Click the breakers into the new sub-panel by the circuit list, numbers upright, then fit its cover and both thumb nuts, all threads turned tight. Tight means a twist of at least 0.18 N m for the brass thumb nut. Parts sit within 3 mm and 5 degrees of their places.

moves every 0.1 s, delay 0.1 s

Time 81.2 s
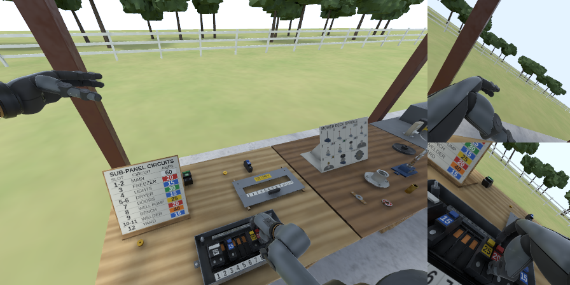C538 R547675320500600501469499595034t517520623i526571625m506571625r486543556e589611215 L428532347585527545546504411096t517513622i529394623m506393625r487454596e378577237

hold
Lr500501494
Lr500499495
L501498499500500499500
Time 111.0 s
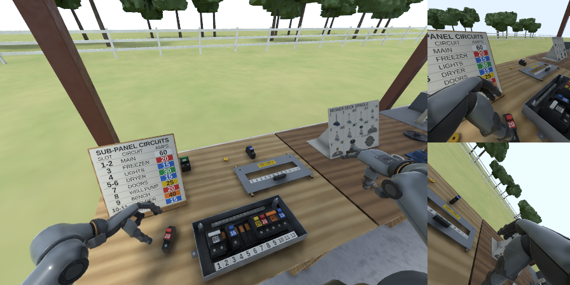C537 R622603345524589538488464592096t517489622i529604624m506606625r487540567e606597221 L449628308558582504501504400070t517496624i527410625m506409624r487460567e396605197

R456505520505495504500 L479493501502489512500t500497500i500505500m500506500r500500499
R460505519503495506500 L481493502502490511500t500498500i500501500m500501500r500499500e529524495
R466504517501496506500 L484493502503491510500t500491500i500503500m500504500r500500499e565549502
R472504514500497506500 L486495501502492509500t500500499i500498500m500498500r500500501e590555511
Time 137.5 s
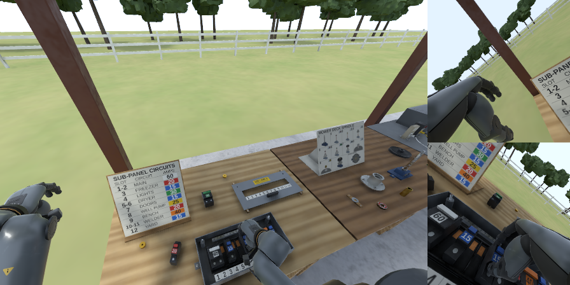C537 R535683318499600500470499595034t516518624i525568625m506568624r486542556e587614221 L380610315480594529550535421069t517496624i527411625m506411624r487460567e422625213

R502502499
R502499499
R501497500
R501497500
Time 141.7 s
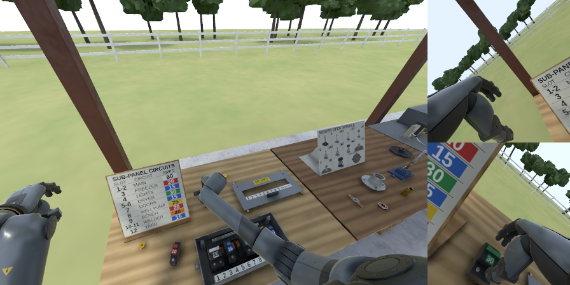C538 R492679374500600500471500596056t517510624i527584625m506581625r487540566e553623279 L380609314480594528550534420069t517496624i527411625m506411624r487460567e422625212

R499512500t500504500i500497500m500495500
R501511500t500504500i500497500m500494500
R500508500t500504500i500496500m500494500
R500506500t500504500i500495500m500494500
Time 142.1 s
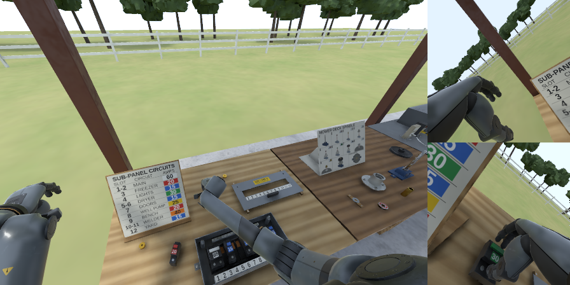C538 R492684374500600500471500596047t517514624i527581625m506574625r487540566e554623280 L380609314480594528550534420069t517496624i527411625m506411624r487460567e422625212

Rt500504500i500495500m500499500
R500502499t500504500i499494500
R500502500t500504500i499494500
Rt500499500i499493500
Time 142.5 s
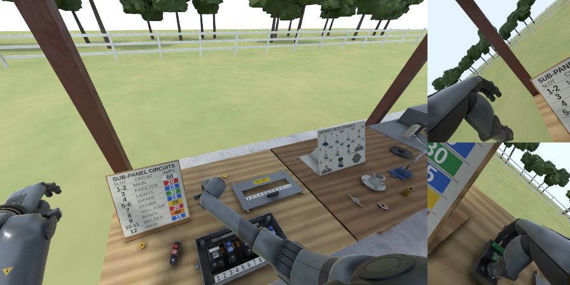C538 R492685374500600500471500596039t517518624i526574625m506573625r487540566e553623280 L380609314480594528550534420069t517496624i527411625m506411624r487460567e422625212

Ri499493500
R500500500500499500500i499493500
Rt501509499i500496499m500496499
R500500499500500500500t502523495i499492497m500490497r500501498
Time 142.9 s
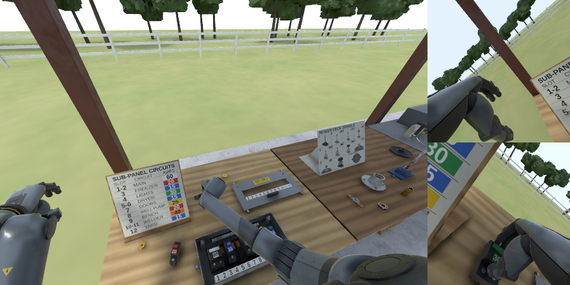C538 R492685374500600500470500595039t516515624i526569626m506573625r487540566e553623280 L380609314480594528550534420069t517496624i527411625m506411624r487460567e422625212

Rt504535491i499487496m500485495r500500497
R500499500t504534490i499484495m500486495
Rt504534490i499482495m500484495r500500497
R500497501r500500497
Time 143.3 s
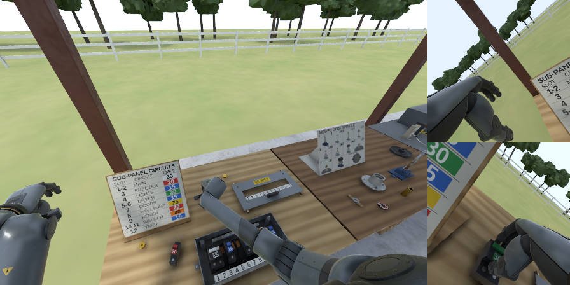C538 R492685373500600500470500595034t516520623i526570625m506571624r487540564e554623280 L380609314480594528550534420069t517496624i527411625m506411624r487460567e422625212

R500490500
R500481500m500485494r500500497
R500472499
R501464498
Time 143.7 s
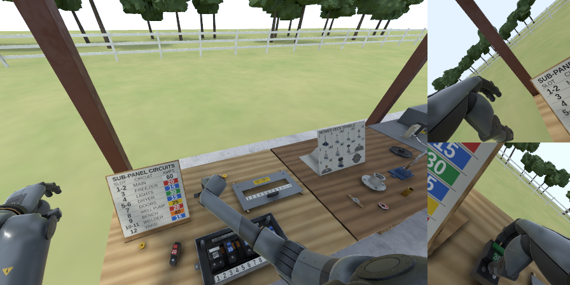C538 R492678373500600500470500595034t516520624i526570625m506570624r487540559e555623280 L380609314480594528550534420069t517496624i527411625m506411624r487460567e422625212

R503461494r500501498
R507463488
R512469479
R518477469r500501499
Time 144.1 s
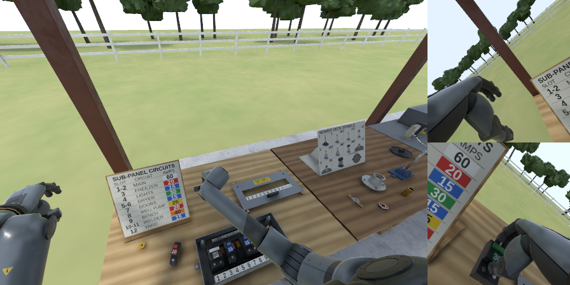C538 R495663368500600500470500595034t516520624i526570625m506570624r487541558e560624276 L380610314480594528550534420069t517496624i527411625m506411624r487460567e422625212

R523488461e527505469
R525496457
R525499456500499500500
R525500456
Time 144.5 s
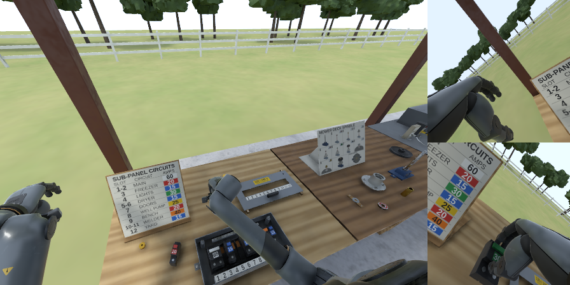C538 R503660353499600501470499595034t516520624i526570625m506570624r487542557e568625265 L380609314480594528550534420069t517496624i527411625m506411624r487460567e422625212

R525502455
R525503455
R525504456
R525506456
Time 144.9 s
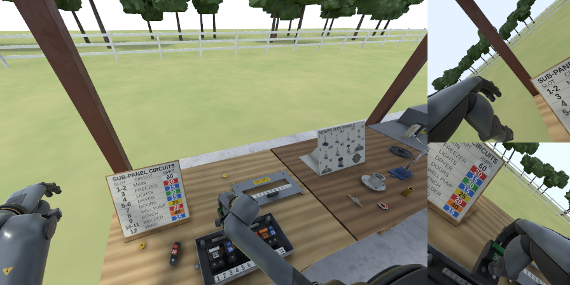C538 R514660334499600501470499595034t516520624i526570625m506570624r487542557e580624245 L380610314480594528550534420069t517496624i527411625m506411624r487460567e422625212

R524507458
R521507462e520478462
R516506471
R511505480
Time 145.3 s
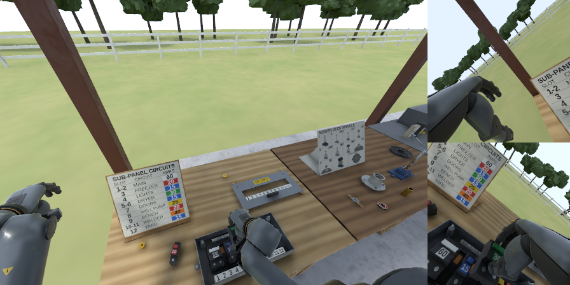C537 R525663316499600501470499595034t516519624i526570625m506570624r487542557e590613224 L380609314480594528550534420069t517496624i527411625m506411624r487460567e422625212

R506503491
hold
hold
R500499500
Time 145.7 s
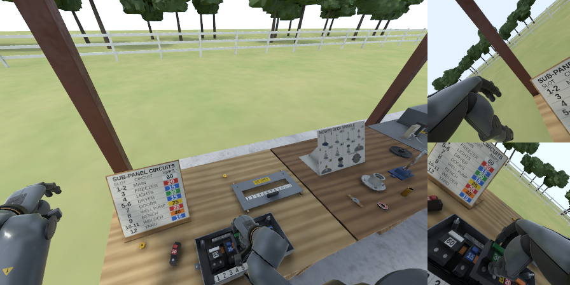C538 R526664313500600501470499595034t516519624i526570625m506570624r487542557e591611221 L380610314480594528550534420069t517496624i527411625m506411624r487460567e422625212

R500500499
R499507500499501499500
R498514501499501498500
R498518502500501499500
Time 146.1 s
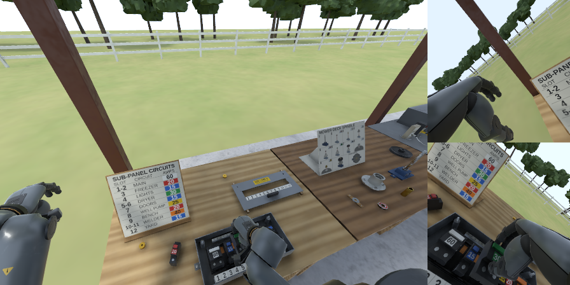C538 R526667313500600500470500596034t516519624i526570625m506570624r487542557e590612221 L380609314480594528550534420069t517496624i527411625m506411624r487460567e422625212

R499521501
R500522500
R501521499
R501519499
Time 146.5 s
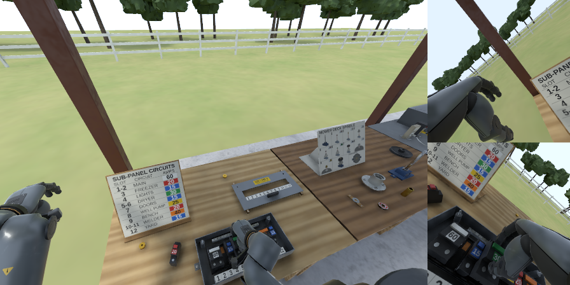C538 R526677313501600500471500596034t516519624i526570625m506570624r487542557e587614221 L380610314480594528550534420069t517496624i527411625m506411624r487460567e422625212

R500516500
R500513500
R500510500
R500509500
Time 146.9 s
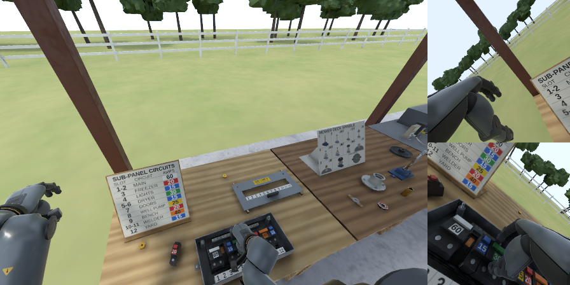C538 R526682314501600500471500596034t516519624i526569625m506570624r487542557e586615221 L380610314480594528550534420069t517496624i527411625m506411624r487460567e422625212

R501512499
R502515500
R502517500
R502514500499500499500
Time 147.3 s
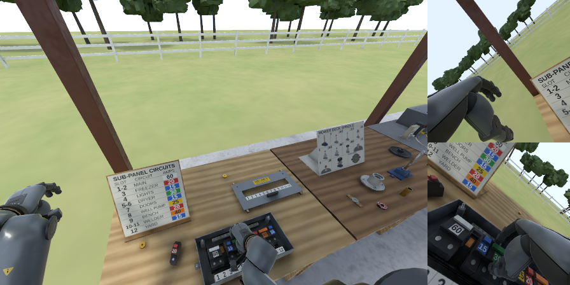C537 R525683315500600501471500596034t516519624i526569625m506570624r487542557e585615223 L380610315480594529550535421069t517496624i527411625m506411624r487460567e422625213

R502510499
R502505499
R502502499
R501499499
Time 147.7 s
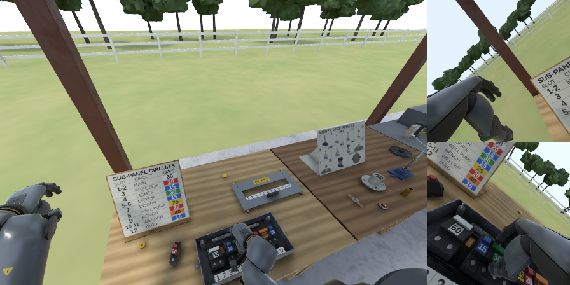C538 R526682314501600500471500596034t516519624i526569625m506570624r487542557e586615221 L380610314480594528550534420069t517496624i527411625m506411624r487460567e422625212

R501497499
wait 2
R500499499t502526493i499486496m500488496r500501499
R500498499t501509499i500495499m500496499r500501500
R500490499499500500500t500499500i500501500m500501500r500499500
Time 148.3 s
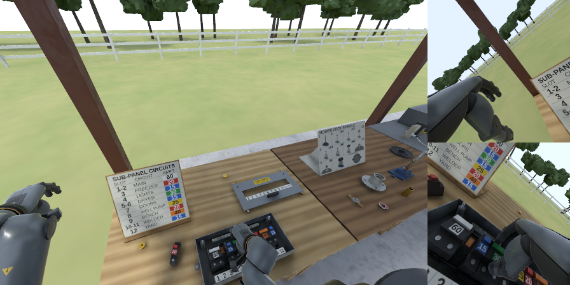C538 R526682313501600500471500596034t516519624i526570625m506570624r486543557e586615221 L380609314480594528550534420069t517496624i527411625m506411624r487460567e422625212

R499479499t500499500i500501500m500501500r500499501e507497502
R496467499501501501500t500498500i500501500m500501500e506496499
R492465498503502503500t500496500i501506500m500505500r500499503e500497493
R482472497507505506500t500492500i501511500m500510500r500499505e488500484
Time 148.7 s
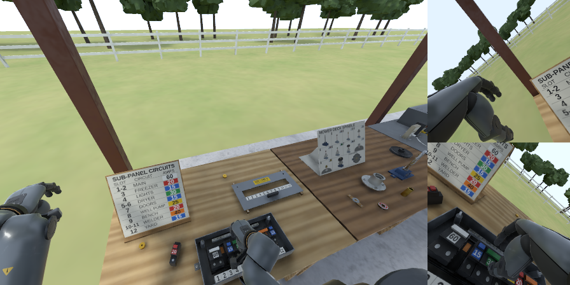C538 R524672313500600501472499596037t516518624i526571625m506572625r487542557e587614221 L380609314480594528550534420069t517496624i527411625m506411624r487460567e422625212

R472481497510507509500t501488500i501515500m500515500r500498506
R466489496512509511500t501489500i501513500m500513500r500500506
R463494496512510511500r500500504e465500476
R457497496509510511500r500500503e473505493
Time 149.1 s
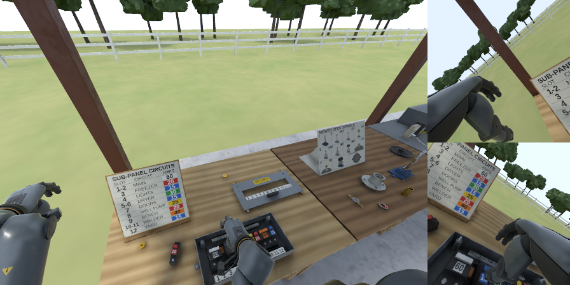C538 R510664313486597519487479597066t517505624i527588625m506588625r487540565e575614210 L380609314480594528550534420069t517496624i527411625m506411624r487460567e422625212

R451498496505511510500e480512509
R449500498499512508500e480519523
R452501499494511505500e478521533
R461502500492508500500e478518532
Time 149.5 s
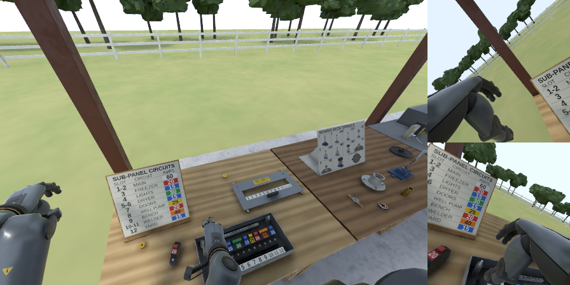C538 R488664312479595522506478597068t517504624i527589625m506589625r487540566e565621218 L380609314480594528550534420069t517496624i527411625m506411624r487460567e421625212

R471503499492506497500e478514528
R475505499491505495500e477513530
R472508499490504493500e474512536
R464514499490502491500e468510545
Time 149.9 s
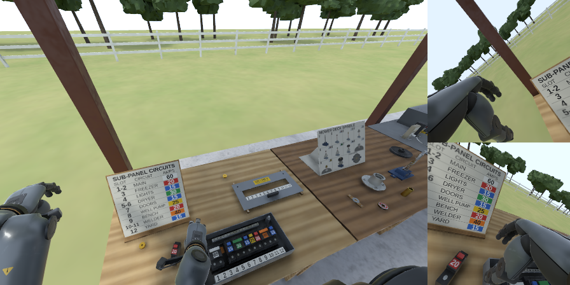C537 R478665311485598513512489599068t517504624i527589625m506589625r487540567e558625228 L380609314480594528550534420069t517496624i527411625m506411624r487460567e422625212

R459520500490501490500e465506550
R465518500492500491500e469502542
R475512500495500494500e478499529
R488506499e489499515
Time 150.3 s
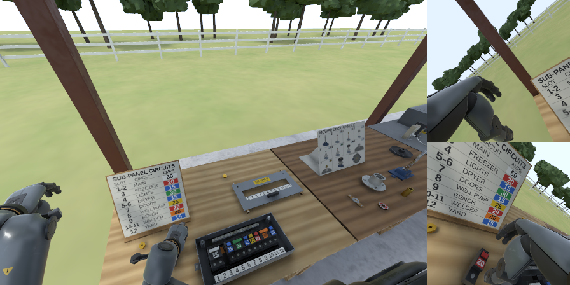C538 R462673310500600500513500599068t517504624i527589625m506589625r487540567e542628249 L380610314480594528550534420069t517496624i527411625m506411624r487460567e422624211

hold
hold
hold
hold
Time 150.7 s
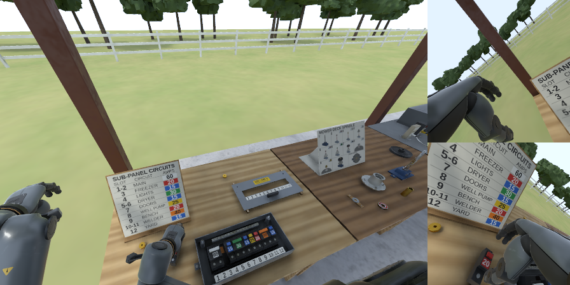C537 R461674310500600500513500599068t517504624i527589625m506589625r487540567e541628251 L380609314480594528550534420069t517496624i527411625m506411624r487460567e421625212

hold
hold
R500501501
hold
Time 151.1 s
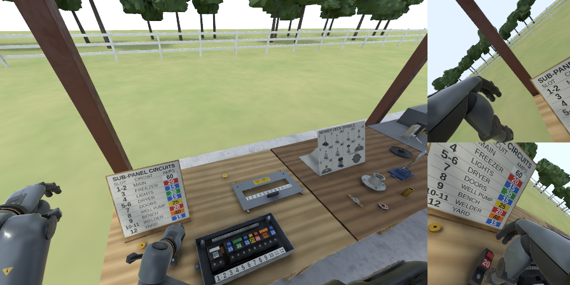C538 R461674310500600500513500599068t517504624i527589625m506589625r487540567e542628250 L380610314480594528550534420069t517496624i527411625m506411624r487460567e422625212

R500500500
hold
hold
R500503499t500505500i500497500m500495500e500500504
R499508497e502500507
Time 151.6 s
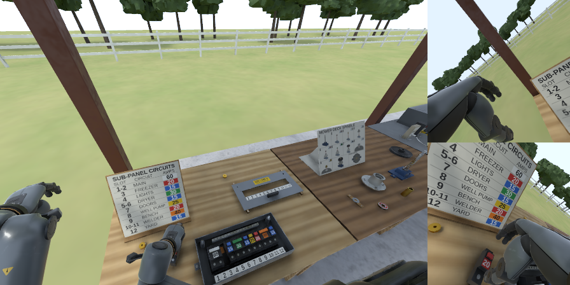C538 R461674310500600500513500599068t517504624i527589625m506589625r487540567e542628251 L380609314480594528550534420069t517496624i527411625m506411624r487460567e422625212

R499513497499500499500i500497500m500495500e503500510
R499515498t500504500i500497500m500495500e502500508
R500515498500500500500t500504500i500497500m500495500
R500514498t500504500i500497500m500495500
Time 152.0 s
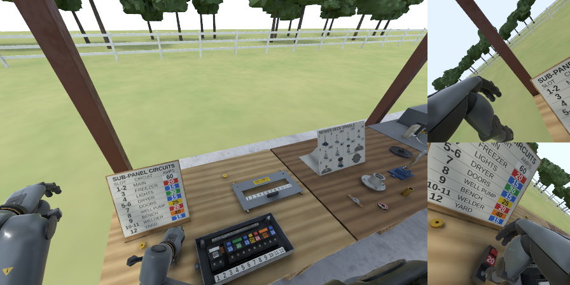C538 R460680309501600499513501599057t517510624i527585625m506582625r487540567e542628254 L380609314480594528550534420069t517496624i527411625m506411624r487460567e422625212

R500511499t500504500i500496500m500495500
R500507500t500504500i500496500m500495500
R500503500t500504500i500496500m500495500
R500502500t500504500i500495500m500495500
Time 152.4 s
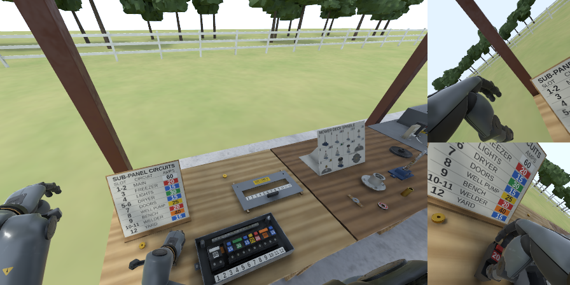C538 R461684309500600500513500599047t517514624i527581625m506576625r487540567e542628254 L380609314480594528550534420069t517496624i527411625m506411624r487460567e422625212

Rt500504500i500495500m500499500
Rt500504500i499494500m500501500
Rt500504500i499494500
Rt500504500i499494500
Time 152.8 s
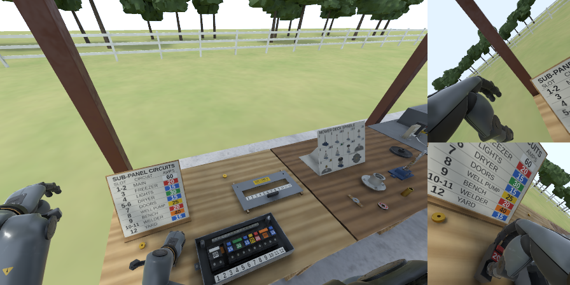C538 R460685309500600500513500599039t517519624i526574625m506574625r487540567e542628254 L380609314480594528550534420069t517496624i527411625m506411624r487460567e422625212

Rt500501500i500498500m500499500
Rt501513497i499493498m500493498r500500499
R500499500t502525493i499487496m500487496r500500497
Rt503533489i499483495m500485494
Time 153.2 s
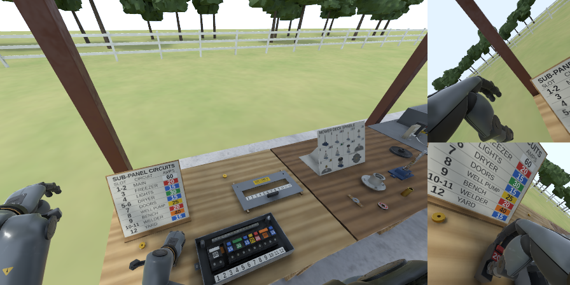C538 R460685309500600500513500599035t517521624i526572625m506573624r487540566e542628254 L380609314480594528550534420069t517496624i527411625m506411624r487460567e422625212

Rt503531490m500485495r500500497
R500499500t503531490i499482495m500484495r500500497
Rt504531490r500500497
R500497500r500500497
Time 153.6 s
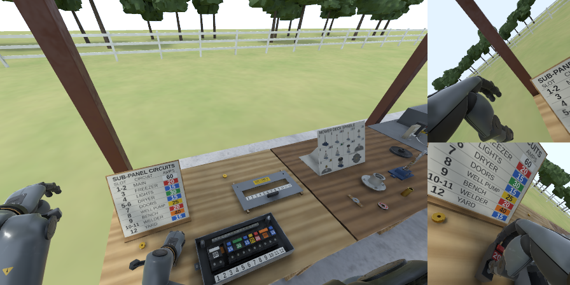C538 R460684309500600500513500599034t516522623i526572625m506572624r487540562e542628254 L380609314480594528550534420069t517496624i527411625m506411624r487460567e422625212

R500490500
R500482500r500501497
R500473500e501500504
R500466500e503500512
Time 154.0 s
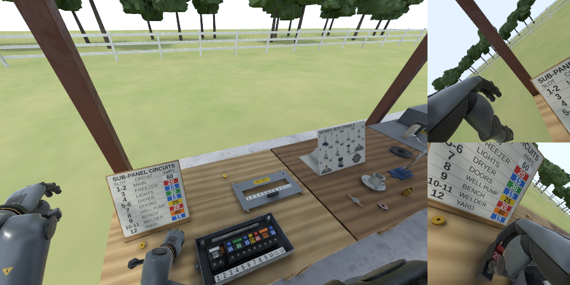C538 R460680309500600500513500599034t517522623i526572625m506572624r487540559e542628253 L380609314480594528550534420069t517496624i527411625m506411624r487460567e422625212

R501462500r500501499e503500512
R504463500500498500500
R513469500500494500500
R524478500500491499500r500501499
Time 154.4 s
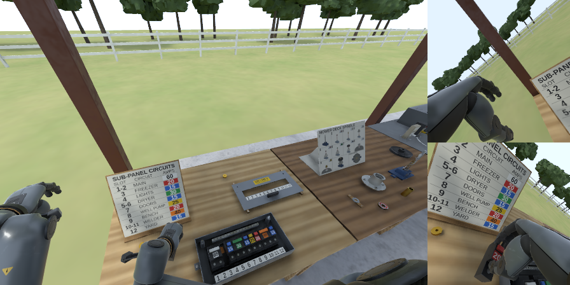C538 R462663309500600500511500599034t517522623i526572625m506572624r487542557e546628257 L380609314480594528550534420069t517496624i527411625m506411624r487460567e422625212

R534488499500487499500
R540496499499484500500
R545500499499483500500e556493490
R547501500500484500500e558488490
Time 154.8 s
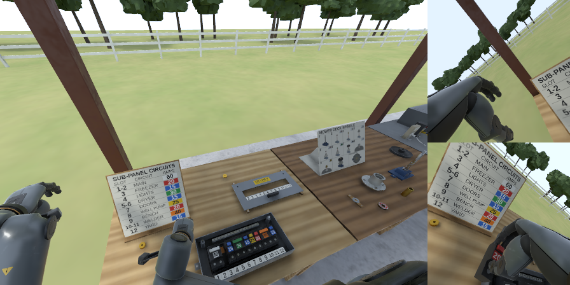C538 R474659309501600499493501600034t517522623i526572625m506572624r486543556e560628256 L380609314480594528550534420069t517496624i527411625m506411624r487460567e422625212

R548503499501487500500e559482491
R548505498500490500500e557477490
R547507499500493500500e551474489
R544507500e543474488
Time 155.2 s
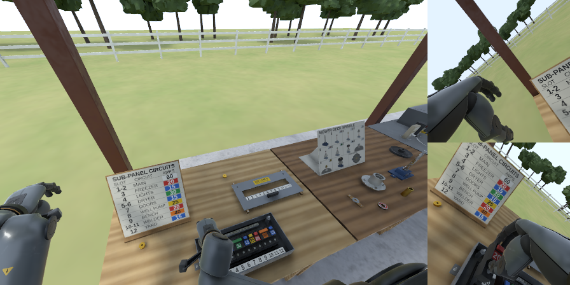C538 R495660308500600500473501596034t517522623i526572625m506572624r486543556e585621251 L380610314480594528550534420069t517496624i527411625m506411624r487460567e422625212

R534506500500499500500
R522505499
R511503499
hold
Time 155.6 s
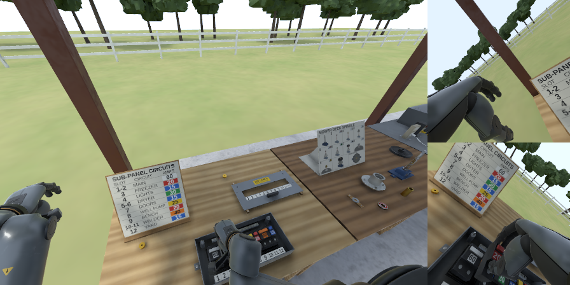C538 R510663308500600499470501595034t517522623i526572625m506572624r486543556e600611246 L380609314480594528550534420069t517496624i527411625m506411624r487460567e421625212

hold
hold
R500507502500500499500
R500515502501500498500
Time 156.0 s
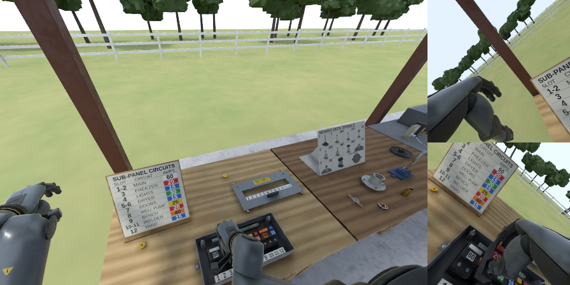C538 R511664308500600500470501595034t517522623i526572625m506572624r486543556e600611247 L380610314480594528550534420069t517496624i527411625m506411624r487460567e422625212

R500520501
R500522501
R500523500
R500522500
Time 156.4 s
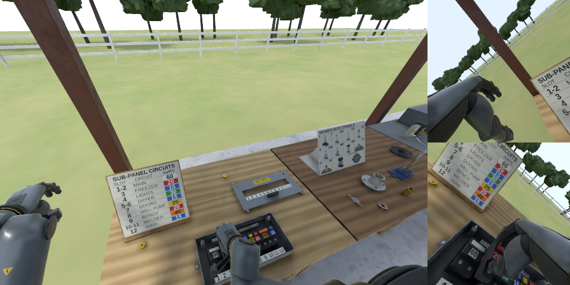C538 R511673308502600500470500595034t517522623i526572625m506572624r486543556e598613246 L380610314480594528550534420069t517496624i527411625m506411624r487460567e422625212

R500520500t505532490m500485495e497502501
R500517500e498502502
R501514500
R500511500
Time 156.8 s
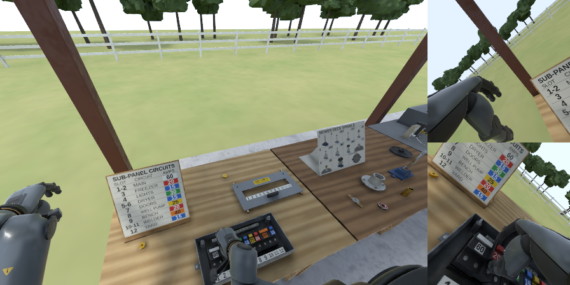C538 R511681308502600500470500595034t517522624i526572625m506572624r486543556e597614246 L380610314480594528550534420069t517496624i527411625m506411624r487460567e422625212

R501511499
R500513500
R501515500t503532489
R501517501
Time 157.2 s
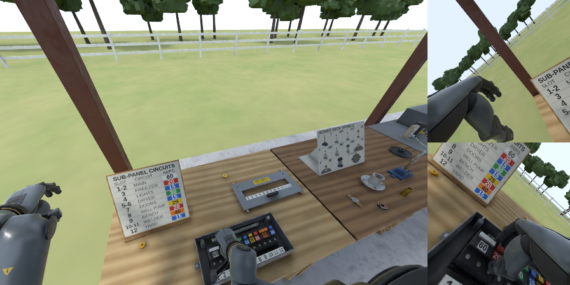C537 R511683309502600501470500595034t516521623i526571624m506571624r486543556e596614247 L380609315480594529550535421069t517496624i527411625m506411624r487460567e422625213

R501514500
R502510499
R502505499
R501501499
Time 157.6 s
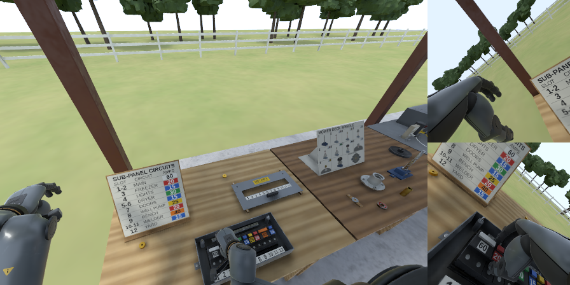C537 R511683309501600500470500595034t516520623i526570624m506571624r486543556e596614246 L380610314480594528550534420069t517496624i527411625m506411624r487460567e422625212

R501499499
R501497500
hold
hold
R500498500t502525493i499487497m500489496
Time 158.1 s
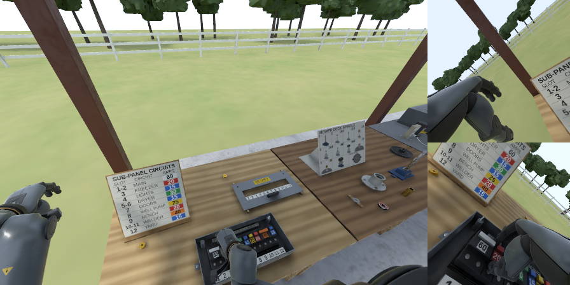C538 R511682308502600500470500595034t516521623i526571624m506571624r486543556e597614245 L380609314480594528550534420069t517496624i527411625m506411624r487460567e422625212

Rt501509499i500496499m500496499 L501500500
R500490500t500499500i500501500m500501500
R500480501t500499500i500501500m500501500 L500500499
R502469502501500500500t500499500i500502500m500502500e509493504
R507467504502500500500t500495500i501506500m500505500r500499503e513490504
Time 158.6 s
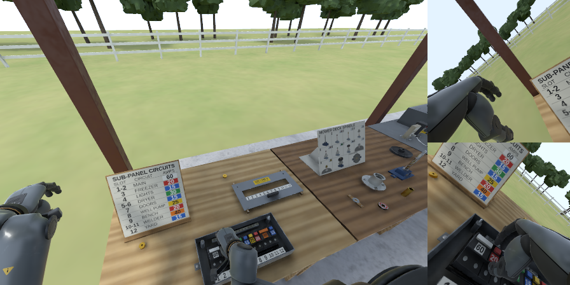C538 R511677309502600501470500595036t517520623i526572624m506572624r486543556e598613246 L380609314480594528550534420069t517496624i527411625m506411624r487460567e422625212

R516473513506500502500m500505500r500498506e518485500
R526484522509500503500t500497500r500497507e522480496
R534492529512500504500r500499506e523476493
R538495533514500504500r500500504e521476491
